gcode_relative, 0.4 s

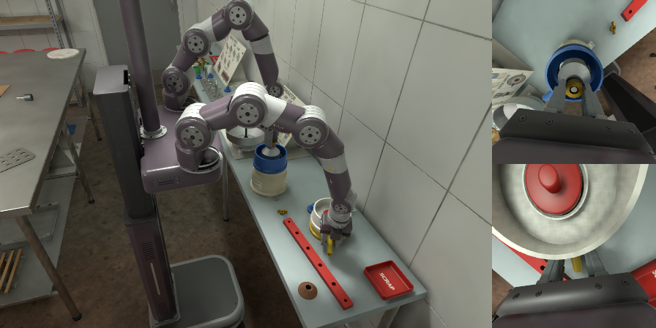R 465 -336 835, 6 14 -99, 89 -46 -1, 39. L 383 49 1029, 0 -1 -100, -81 -58 0, 31. Base. Camera -42 -945 1688, 25 77 -58, 95 -30 1

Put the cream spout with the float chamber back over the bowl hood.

T1 G91 G1 X1.8 Y3.9 Z-15.0
T2 G91 G1 X0.0 Y0.0 Z0.0 A0.0 B0.0 C0.0 S19.9
